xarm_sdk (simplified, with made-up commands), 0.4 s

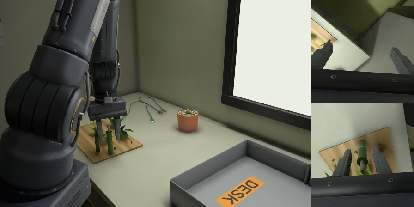R 346 -186 739, 0 0 -100, -56 83 0, 40. L 344 207 1030, 0 0 -100, 0 100 0, 110. Base. Camera -330 -507 1110, 91 23 -34, 23 -97 -2
right.set_servo_cartesian([346.1, -186.4, 739.5, -179.9, 0.2, -145.7])
right.set_gripper_position(309)
left.set_servo_cartesian([344.4, 206.9, 1029.8, 180.0, -0.1, 180.0])
left.set_gripper_position(850)
base.move(0.0, 0.0, 0.0)

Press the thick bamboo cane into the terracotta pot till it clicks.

right.set_servo_cartesian([346.0, -186.3, 739.9, -179.9, 0.1, -145.7])
right.set_gripper_position(0)
left.set_servo_cartesian([344.6, 206.9, 1029.8, 180.0, -0.1, 180.0])
base.move(-0.2, 0.1, 0.0)
